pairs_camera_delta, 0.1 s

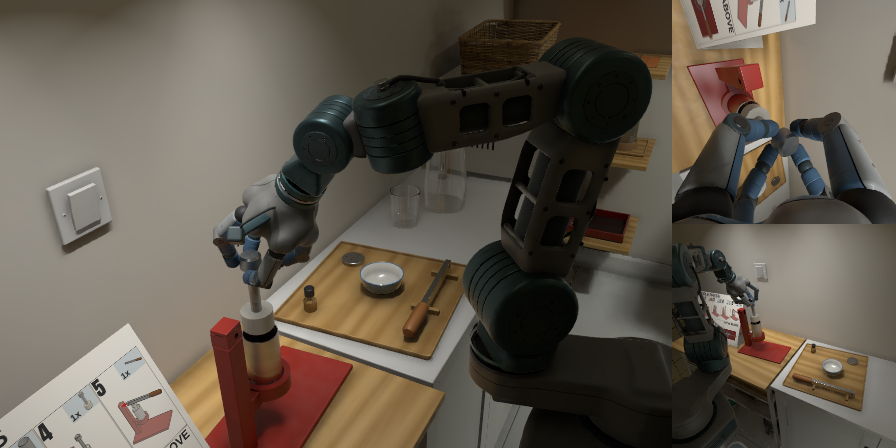R -119 52 842, -44 58 68, -9 -79 61, 27, tips 0 -22 157, 24 0 157, 0 24 158, -23 0 156. Camera 740, -4 -89 -46

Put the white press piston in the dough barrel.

position x=+1 y=+7 z=+4 grip=-15 thumb thumb_x=+0 thumb_y=+15 thumb_z=-8 index index_x=-24 index_y=+0 index_z=-12 middle middle_x=+1 middle_y=-24 middle_z=-13 ring ring_x=+20 ring_y=+0 ring_z=-10
